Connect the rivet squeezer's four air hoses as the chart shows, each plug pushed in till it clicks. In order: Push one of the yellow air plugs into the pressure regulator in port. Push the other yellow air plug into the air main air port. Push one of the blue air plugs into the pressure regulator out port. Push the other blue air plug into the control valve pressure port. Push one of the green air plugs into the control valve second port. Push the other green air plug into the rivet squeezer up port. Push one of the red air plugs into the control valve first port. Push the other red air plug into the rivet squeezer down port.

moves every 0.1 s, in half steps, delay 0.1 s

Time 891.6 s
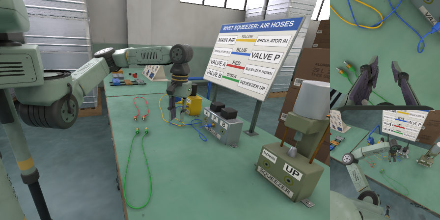C522 R515570409501600501590500457030e438522450

R396512503498418502500
R400520502498438502500
R414526501498462502500
R436524501498480502500e433502493
R460516502
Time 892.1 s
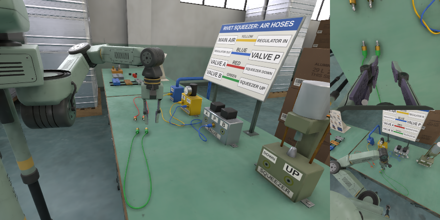C522 R490575410500600500599500512030e411518450

R482506502
hold
R500500500
R502500500500500500500
R500504500
R500520500
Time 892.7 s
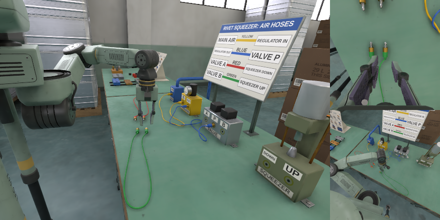C522 R486576410499600500599501513030e405519449

R500536502500502500500
R500544502
R498546500
R498538500
R500526500
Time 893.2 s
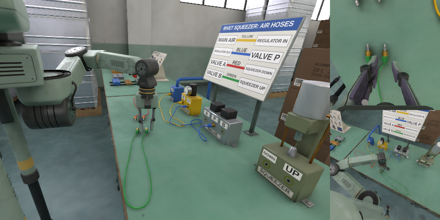C522 R486585410499600500599501512030e405522450

R502512500
hold
hold
R498500500500500500470
hold
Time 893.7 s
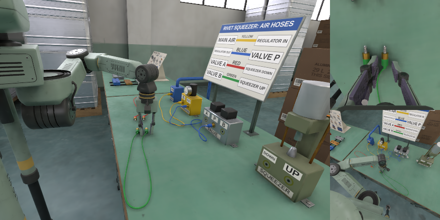C522 R486589410500600500599500512030e406524451

hold
hold
hold
hold
hold
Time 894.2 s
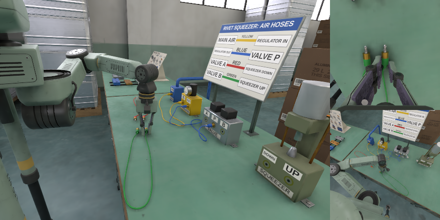C522 R486589410499600500599500512014e406524451

hold
hold
hold
R502484500
R506466499
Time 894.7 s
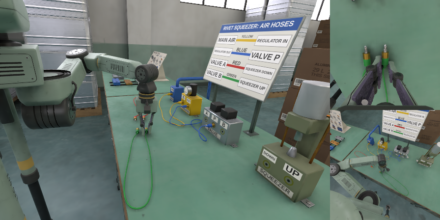C522 R486589410499600500599501512013e406524451

R521448492500502500500
R541438486500510500500
R568432475500530500500
R589436467500550500500
R603456461500570500500
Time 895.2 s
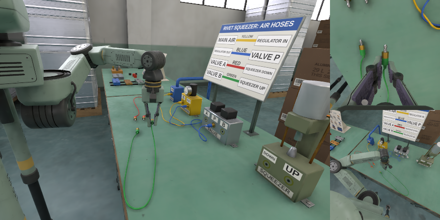C522 R497573406500600500600500497013e422517450

R607478463500582500500
R609496462500586498500
R607506463500586498500
R611518464500588498500
R608530471502578498500
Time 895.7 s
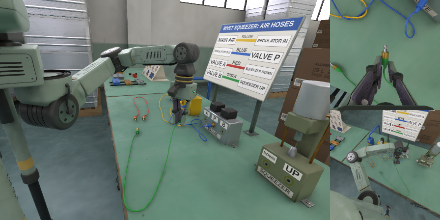C522 R526569396499600500569501428013e456523444

R601536485502558498500
R590538499500538496500
R567530509500520496500
R541522512
R519510508
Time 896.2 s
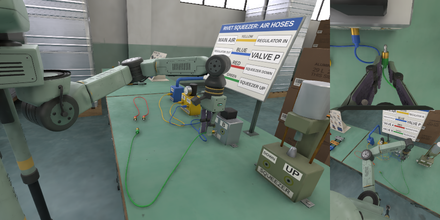C522 R548577393499600500536500407013e471529438

R506506503
R500502502
hold
hold
hold
R506500503
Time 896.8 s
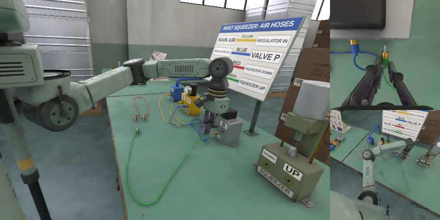C522 R551578394500600500536500407013e472530437

R515498506500498502500
R519498508
R521500508
R521500508
R521500508
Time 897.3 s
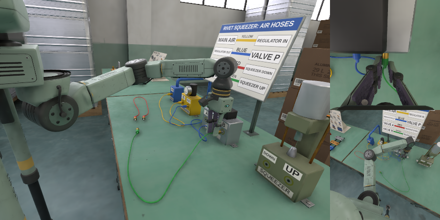C522 R555578396499600500537501407013e475530435

R523502510
R523502508
R519502508
hold
R504502504
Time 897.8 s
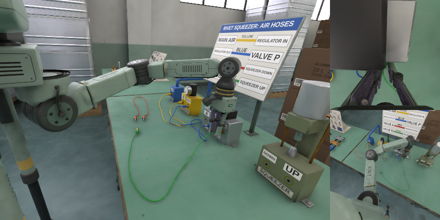C522 R557578397497600500537501407013e477530433

R498502500
R496500498
hold
hold
R498500500500500500517
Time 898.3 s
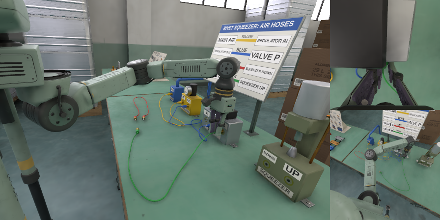C522 R557578397499600500537501407013e476530434

hold
hold
hold
hold
hold
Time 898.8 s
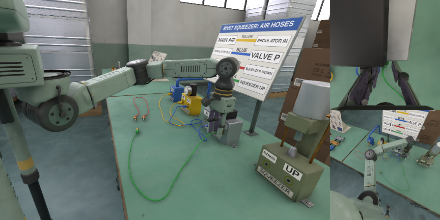C522 R557578397499600500537501407030e476530434

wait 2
R494490497
R485478495
R459464494500496500500
R429460497500490500500
R402472506500472500500
R381486515498450500500
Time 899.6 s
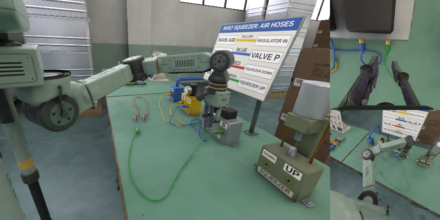C522 R546571396500600501542501409030e465525440

R372496522498428502500
R372498523498416502500e379472537
R370500524500410502500
R370500526500410502500
R374506525498414502500
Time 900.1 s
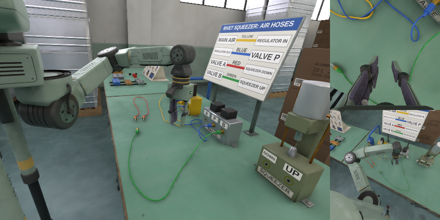C522 R512570402501600501591500459030e431519450

R376514523498420502500
R380522523498440502500
R392526521498460502500
R423522514498480502500
R453516509
